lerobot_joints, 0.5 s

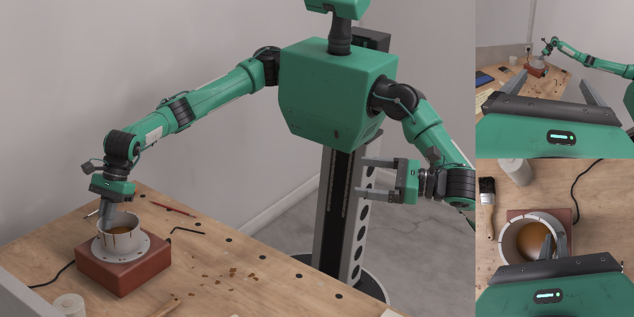R joints 76 14 -55 47 -129 77 17, 884 -169 1006, 43 8 -90, 15 -99 -1, 10. L joints 26 55 8 101 -52 71 -40, 565 374 1216, 37 -93 -7, -92 -37 13, 110. Torso joints 647. Camera 1622 854 1854, -69 -55 -47, -63 77 2
{"right_j1.pos": 76.4, "right_j2.pos": 13.8, "right_j3.pos": -55.3, "right_j4.pos": 47.4, "right_j5.pos": -128.7, "right_j6.pos": 77.3, "right_j7.pos": 17.2, "right_grip.pos": 9, "left_j1.pos": 25.8, "left_j2.pos": 54.9, "left_j3.pos": 8.0, "left_j4.pos": 101.2, "left_j5.pos": -52.3, "left_j6.pos": 71.4, "left_j7.pos": -39.9, "left_grip.pos": 100, "t1.pos": 646.8}

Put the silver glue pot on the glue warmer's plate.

{"right_j1.pos": 76.2, "right_j2.pos": 13.9, "right_j3.pos": -55.2, "right_j4.pos": 47.6, "right_j5.pos": -128.5, "right_j6.pos": 77.2, "right_j7.pos": 17.2, "right_grip.pos": 0, "left_j1.pos": 25.8, "left_j2.pos": 54.9, "left_j3.pos": 8.0, "left_j4.pos": 101.2, "left_j5.pos": -52.3, "left_j6.pos": 71.4, "left_j7.pos": -39.9, "left_grip.pos": 100, "t1.pos": 646.9}
